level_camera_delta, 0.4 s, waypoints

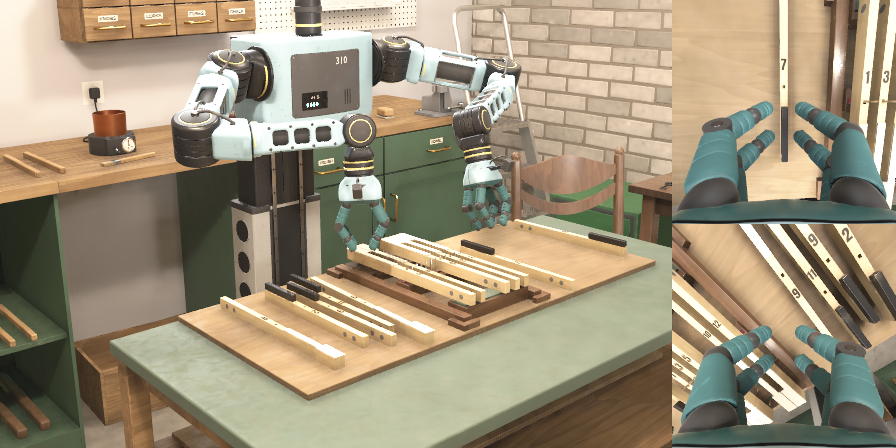R 43 525 1625, 4 99 -13, -100 5 7, 23, tips 19 -20 131, 19 20 131, -19 20 131, -19 -20 131. L 328 546 1820, 16 94 -30, -79 -6 -62, 22, tips 19 19 131, 19 -19 131, -19 -19 132, -19 19 131. Base. Camera 652, -1 29 96, 100 2 0

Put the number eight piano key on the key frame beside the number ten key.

R455501452496576486500t500500500i500500500m500500500r500500500 L500500500500500500501t500500501i500500500m500500500r500500500 B500499500
